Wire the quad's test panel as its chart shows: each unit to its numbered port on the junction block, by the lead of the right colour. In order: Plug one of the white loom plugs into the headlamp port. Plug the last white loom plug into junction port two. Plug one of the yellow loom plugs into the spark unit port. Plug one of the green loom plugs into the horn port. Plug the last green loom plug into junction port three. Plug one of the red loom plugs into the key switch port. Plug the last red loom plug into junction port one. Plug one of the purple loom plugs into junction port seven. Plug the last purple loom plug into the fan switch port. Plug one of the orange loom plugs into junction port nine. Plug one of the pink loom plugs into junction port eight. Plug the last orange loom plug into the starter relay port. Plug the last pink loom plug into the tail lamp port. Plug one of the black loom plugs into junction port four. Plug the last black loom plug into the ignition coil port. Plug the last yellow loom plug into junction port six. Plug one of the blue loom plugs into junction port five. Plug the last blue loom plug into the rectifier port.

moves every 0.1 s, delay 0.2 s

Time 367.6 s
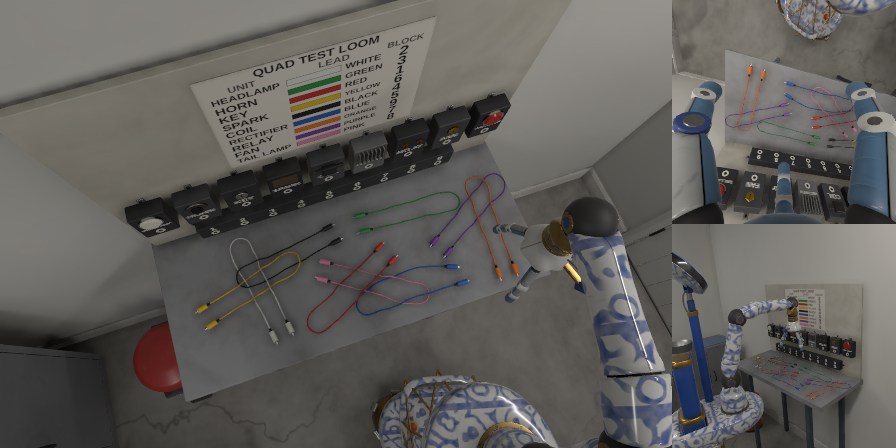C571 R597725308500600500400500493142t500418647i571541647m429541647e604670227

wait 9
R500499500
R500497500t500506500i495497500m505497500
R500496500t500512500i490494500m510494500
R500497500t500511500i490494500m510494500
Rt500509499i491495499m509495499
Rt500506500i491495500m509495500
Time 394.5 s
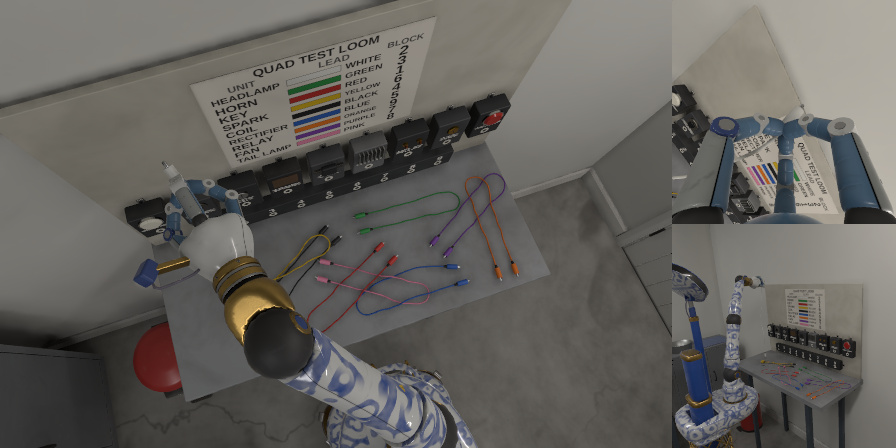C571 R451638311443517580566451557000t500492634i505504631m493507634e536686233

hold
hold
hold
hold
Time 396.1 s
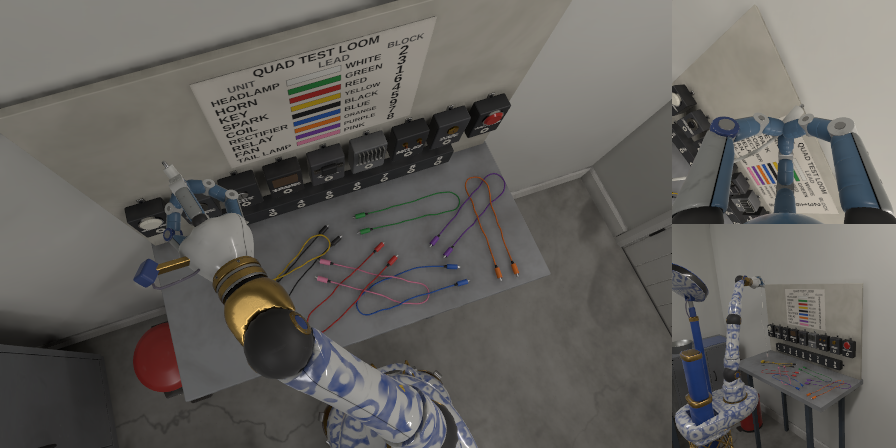C571 R451638311443517580566451557000t500492634i505504631m493507634e536686233

hold
R501499500 B500501500
R502499500
R502500501 B500503500
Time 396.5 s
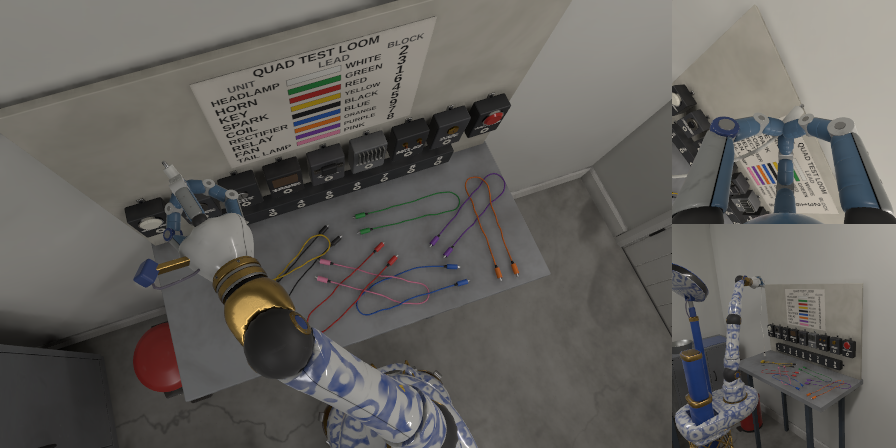C571 R451638311443517580566451557000t500492634i505504631m493507634e536686233

R504500502 B500504500
R504500501 B500505500
R507499502 B500506500
R508499502 B500507500
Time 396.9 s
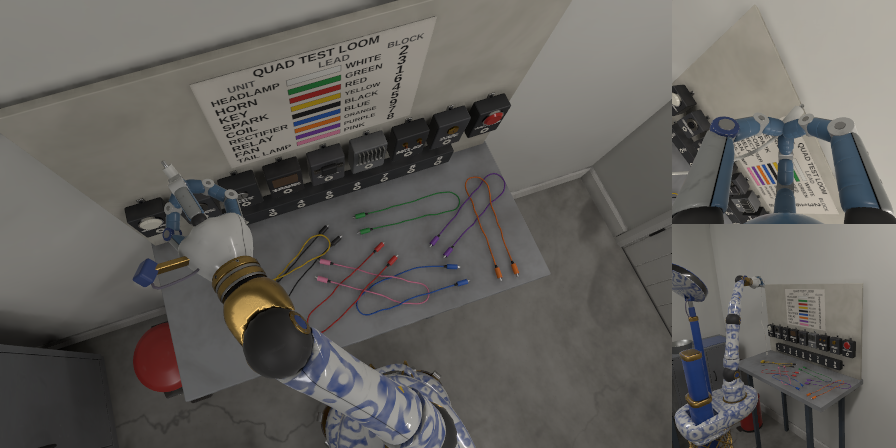C571 R451638311443517580566451557000t500492634i505504631m493507634e536686231

R507500502 B500508500
R509500503 B500509500
R510500503 B500510500
R511500503 B500511500
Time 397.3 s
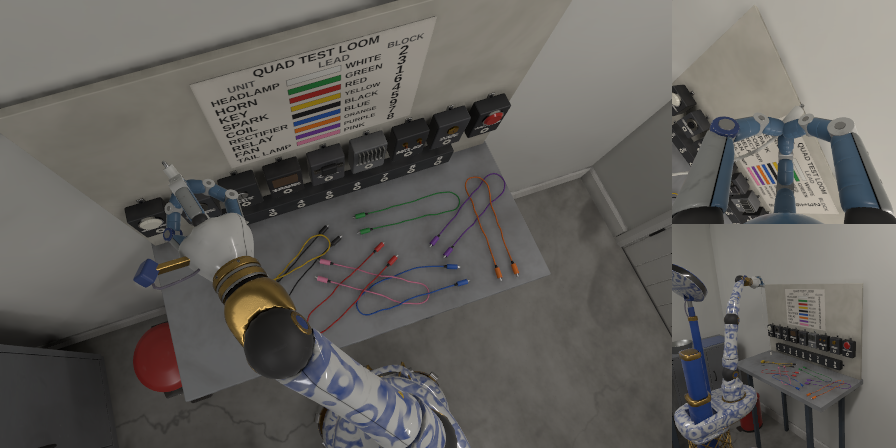C571 R451638311443517580566451557000t500492634i505504631m493507634e535685229

R512500504 B500512500
R512500504 B500512500
R513499504 B500513500
R514500505 B500514500
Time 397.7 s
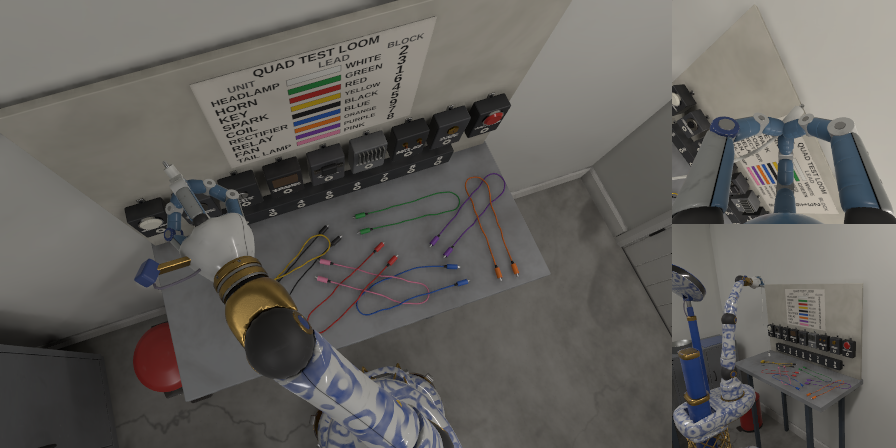C571 R451638311443517580566451557000t500492634i505504631m493507634e533684225

R514500504 B500515500
R515500505 B500516500
R516499505 B500516500
R516500505 B500516500
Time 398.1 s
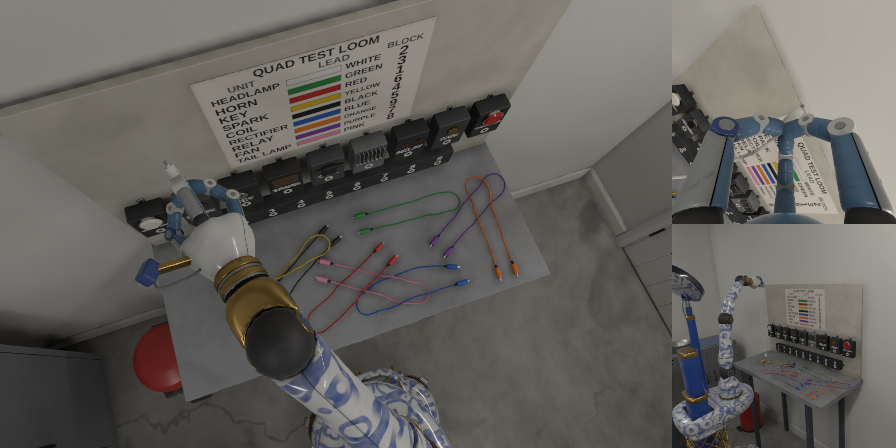C571 R451638311443517580566451557000t500492634i505504631m493507634e530683220

R516500505 B500516500
R516500505 B499516500
R516500506 B499517500
R517499505 B500517500
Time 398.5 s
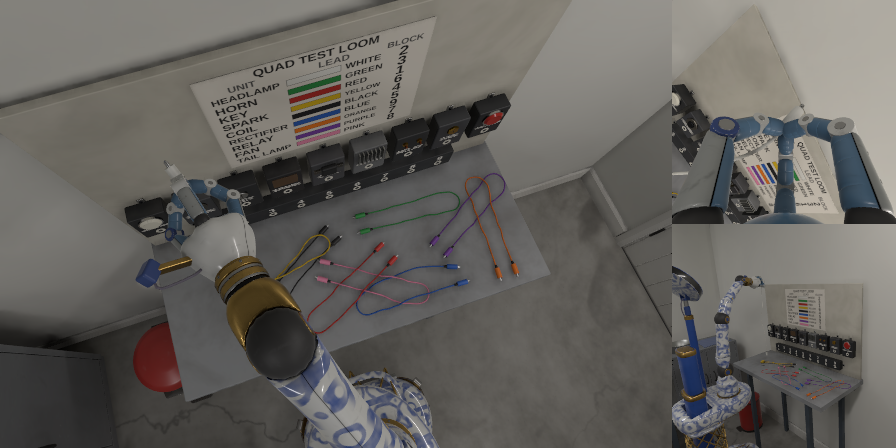C571 R452638311443517580565451557000t500492634i505504631m493507634e525683214

R515500505 B500517500
R517500506 B500517500
R517500505 B500517499
R516500505 B500516499
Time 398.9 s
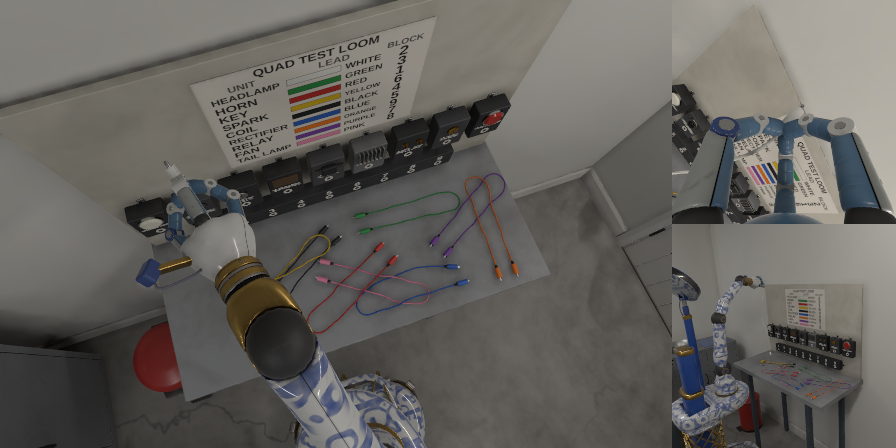C571 R452638311443517580566451557000t500492634i505504631m493507634e519683210

R516499505 B500516500
R515500505 B500516500
R514500505 B500515500
R514500505 B500515500
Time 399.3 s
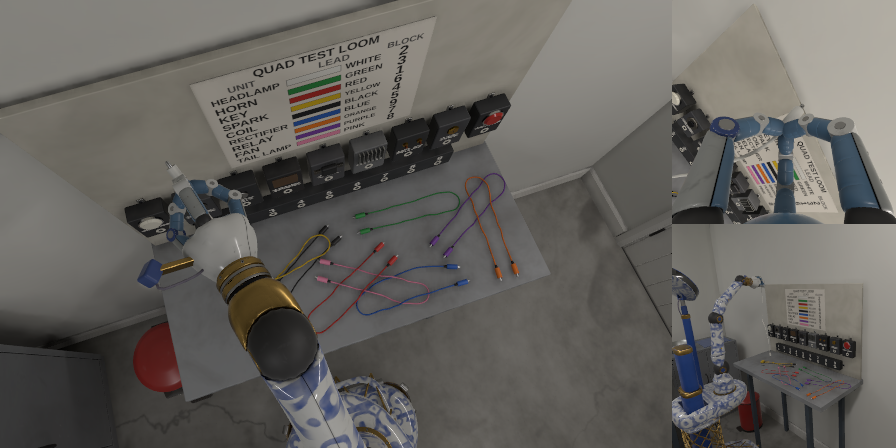C571 R452638311443517580566451557000t500492634i505504631m493507634e513683207

R515500505 B500514500
R512500504 B500513500
R513500504 B500513500
R512500504 B500512500
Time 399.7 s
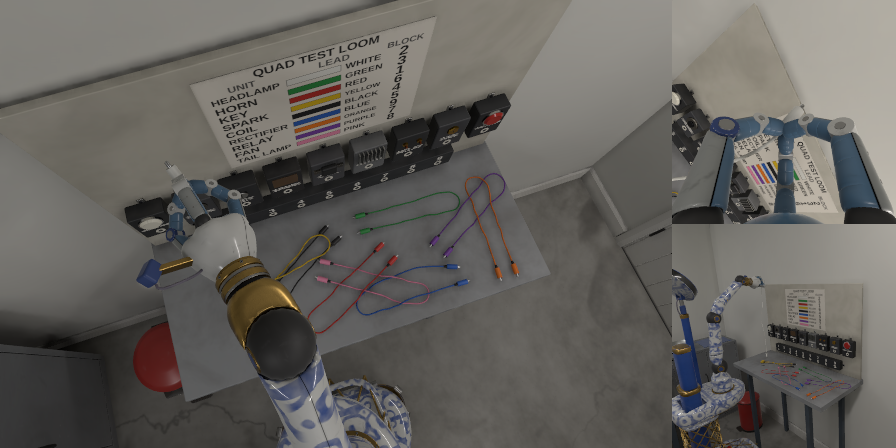C571 R452638311443517580566451557000t500492634i505504631m493507634e508682205

R510499503 B500511500
R511499504 B500510500
R509500503 B500509500
R507500502 B500508500
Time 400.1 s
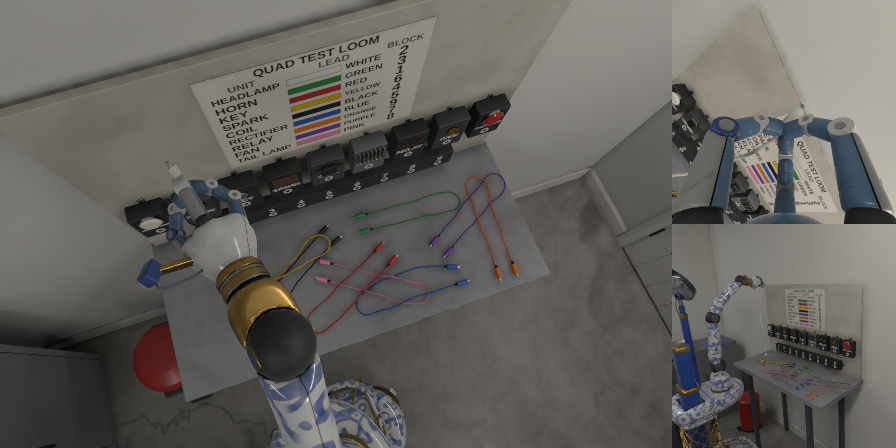C571 R452638311443517581566451557000t500492634i505504631m493507634e504682203

R507500502 B500508500
R506500503 B500507500
R504500502 B500505500
R504500501 B500503500
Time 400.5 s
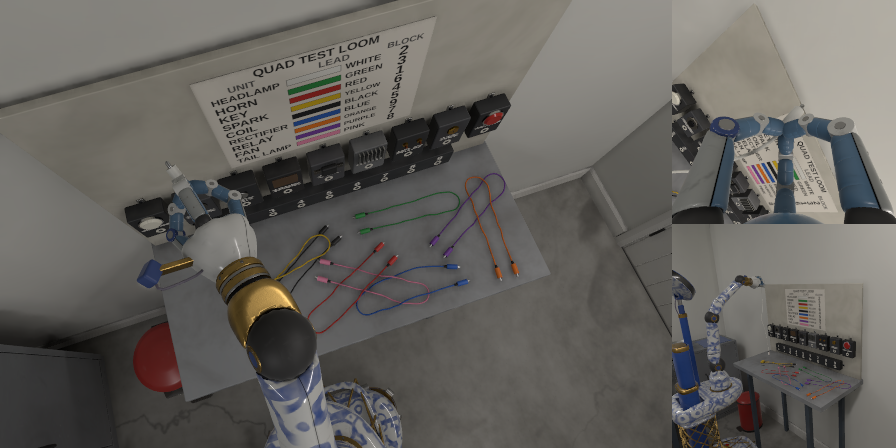C571 R452638311443517581566450557000t500492634i505504631m493507634e501682203

R504500501 B500502500
hold
hold
hold
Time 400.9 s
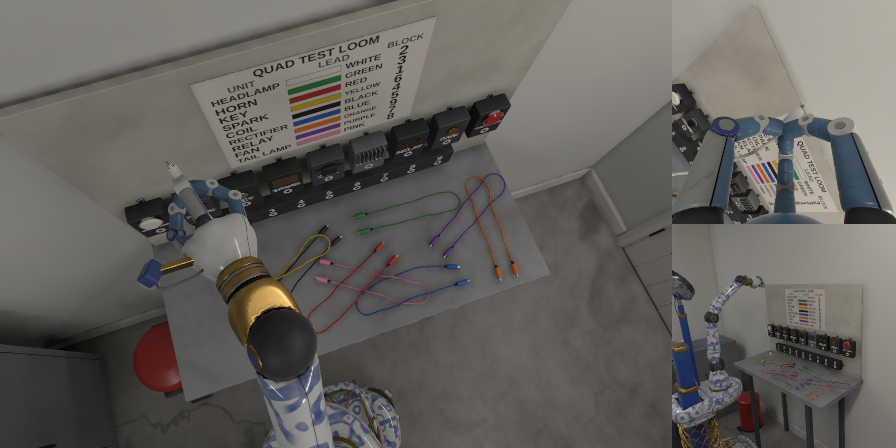C571 R452638311443517581566450557000t500492634i505504631m493507634e500682202

hold
hold
hold
hold
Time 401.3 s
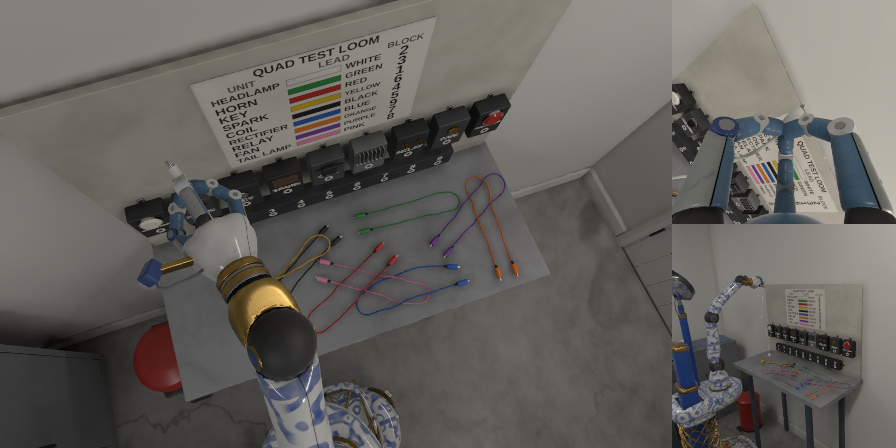C571 R452638311443517581566451557000t500492634i505504631m493507634e500682202

hold
hold
hold
hold
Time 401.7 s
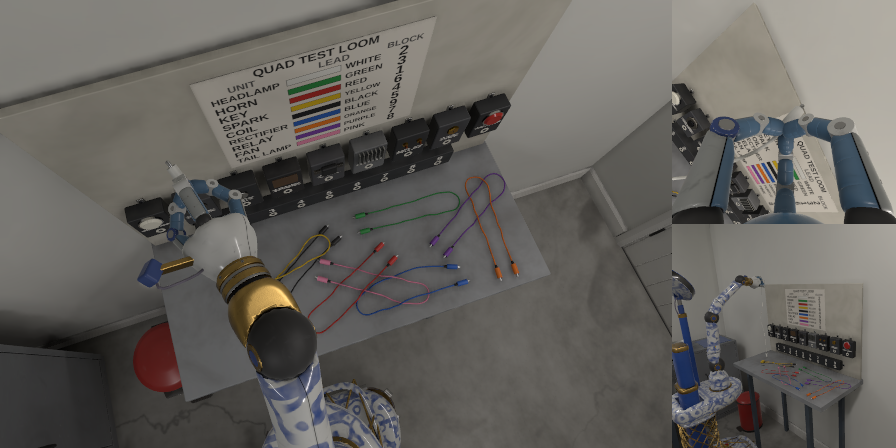C571 R452638311443517581566451557000t500492634i505504631m493507634e500682202

hold
hold
R499499498
R496499495499500500500
